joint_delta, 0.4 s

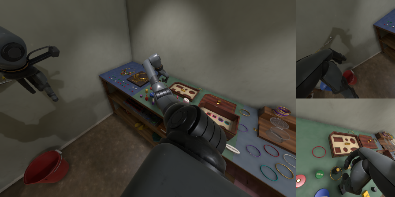R joints 37 45 30 46 -13 -105 96, 436 -731 141, 14 10 -99, -75 -63 -17, 4, tips 17 32 107, 25 60 109, 6 44 75, -13 40 67. L joints 115 37 -85 75 -94 76 -116, 592 -79 383, 0 0 -100, -100 0 0, 96, tips 17 13 122, 29 -106 123, 6 -107 125, -18 -107 121. Torso joints 656. Base. Head -54 43. Camera 99 -67 630, 43 -59 -68, -81 -59 0

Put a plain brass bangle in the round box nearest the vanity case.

R549484479411407497584501t500500500i500501501m500499501r500501500 L500500500501500500501500 B500500500
